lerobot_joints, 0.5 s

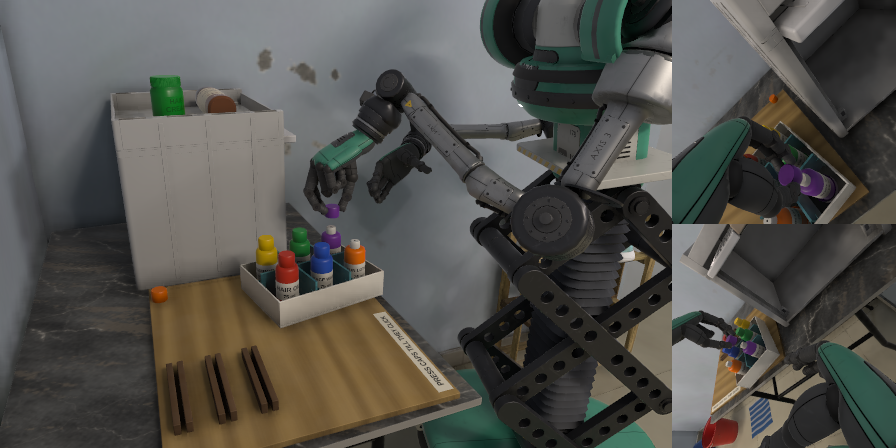R joints -34 17 19 127 90 -61 22, 305 -161 834, -4 98 -20, 93 -3 -37, 96, tips 15 -12 123, 21 106 124, 4 106 125, -13 107 122, -28 104 102. L joints 31 12 -45 115 -5 -101 53, 465 27 846, 0 0 -100, -99 -17 0, 18, tips 16 -30 124, 24 -63 126, 6 -64 125, -11 -42 56, -22 -42 51. Torso joints 235. Base. Camera 529 879 1146, -8 -93 -37, -100 8 1
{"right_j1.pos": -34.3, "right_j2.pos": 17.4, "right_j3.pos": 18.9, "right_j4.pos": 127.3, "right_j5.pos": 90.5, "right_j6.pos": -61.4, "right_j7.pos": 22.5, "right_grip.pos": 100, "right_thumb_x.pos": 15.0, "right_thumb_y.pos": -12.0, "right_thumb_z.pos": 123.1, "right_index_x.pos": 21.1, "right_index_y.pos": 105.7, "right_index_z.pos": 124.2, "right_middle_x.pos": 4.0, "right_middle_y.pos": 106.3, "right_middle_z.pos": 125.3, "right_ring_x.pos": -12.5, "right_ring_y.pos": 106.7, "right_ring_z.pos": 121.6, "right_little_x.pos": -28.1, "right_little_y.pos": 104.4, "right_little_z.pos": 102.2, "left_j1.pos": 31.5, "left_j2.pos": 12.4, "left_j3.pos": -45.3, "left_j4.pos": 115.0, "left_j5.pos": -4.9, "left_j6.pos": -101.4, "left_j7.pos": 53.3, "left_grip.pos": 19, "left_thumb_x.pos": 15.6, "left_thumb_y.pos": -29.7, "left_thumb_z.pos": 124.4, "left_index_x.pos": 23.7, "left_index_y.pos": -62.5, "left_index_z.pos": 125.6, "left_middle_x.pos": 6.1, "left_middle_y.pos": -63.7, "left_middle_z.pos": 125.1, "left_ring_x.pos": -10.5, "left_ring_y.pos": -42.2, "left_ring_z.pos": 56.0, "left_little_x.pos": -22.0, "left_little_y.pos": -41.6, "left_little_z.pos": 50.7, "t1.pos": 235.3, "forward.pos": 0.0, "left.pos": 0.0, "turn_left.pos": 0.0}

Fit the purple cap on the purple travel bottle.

{"right_j1.pos": -34.3, "right_j2.pos": 17.4, "right_j3.pos": 18.9, "right_j4.pos": 127.3, "right_j5.pos": 90.5, "right_j6.pos": -61.3, "right_j7.pos": 22.5, "right_grip.pos": 100, "right_thumb_x.pos": 14.9, "right_thumb_y.pos": -12.0, "right_thumb_z.pos": 123.1, "right_index_x.pos": 21.1, "right_index_y.pos": 105.6, "right_index_z.pos": 124.3, "right_middle_x.pos": 3.9, "right_middle_y.pos": 106.3, "right_middle_z.pos": 125.3, "right_ring_x.pos": -12.6, "right_ring_y.pos": 106.7, "right_ring_z.pos": 121.6, "right_little_x.pos": -28.2, "right_little_y.pos": 104.3, "right_little_z.pos": 102.2, "left_j1.pos": 30.6, "left_j2.pos": 12.6, "left_j3.pos": -45.5, "left_j4.pos": 113.3, "left_j5.pos": -5.2, "left_j6.pos": -99.1, "left_j7.pos": 53.8, "left_grip.pos": 4, "left_thumb_x.pos": 17.1, "left_thumb_y.pos": -43.7, "left_thumb_z.pos": 120.4, "left_index_x.pos": 22.3, "left_index_y.pos": -54.4, "left_index_z.pos": 123.0, "left_middle_x.pos": 6.0, "left_middle_y.pos": -57.8, "left_middle_z.pos": 122.8, "left_ring_x.pos": -10.3, "left_ring_y.pos": -42.1, "left_ring_z.pos": 56.2, "left_little_x.pos": -21.6, "left_little_y.pos": -41.6, "left_little_z.pos": 50.7, "t1.pos": 235.3, "forward.pos": 0.1, "left.pos": -0.1, "turn_left.pos": 0.0}
